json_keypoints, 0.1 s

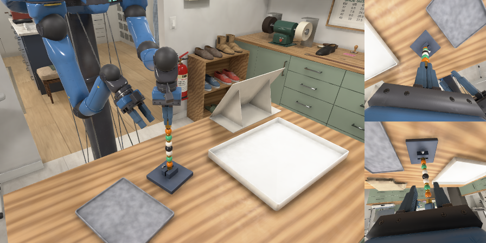R 554 -148 242, 67 15 -73, -22 98 0, 42. L 650 -127 276, 1 0 -100, -78 -63 0, 5. Base. Camera 1186 -654 730, -57 64 -52, 75 66 0
{"right": {"points": [473.8, -165.9, 329.4, 560.5, -178.3, 241.6, 547.0, -117.6, 241.7]}, "left": {"points": [649.4, -127.3, 396.2, 640.3, -135.1, 276.1, 659.7, -119.6, 276.2]}, "base": [0.0, 0.0, 0.000]}

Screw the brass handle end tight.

{"left": {"points": [649.7, -127.4, 392.8, 642.5, -133.7, 272.7, 658.1, -121.2, 272.8]}, "base": [0.1, 0.1, 0.000]}
